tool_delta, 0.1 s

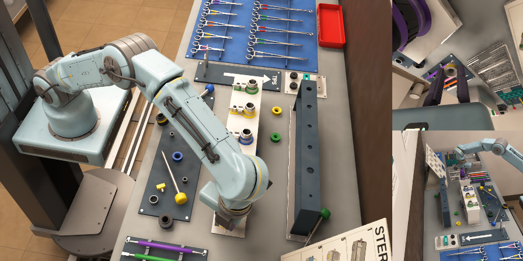R 74 790 374, -4 100 -1, 79 2 -61, 24. Base. Camera 917, 0 77 63, 100 0 0

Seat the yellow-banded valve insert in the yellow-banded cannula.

R523472460504497492476 B500500500
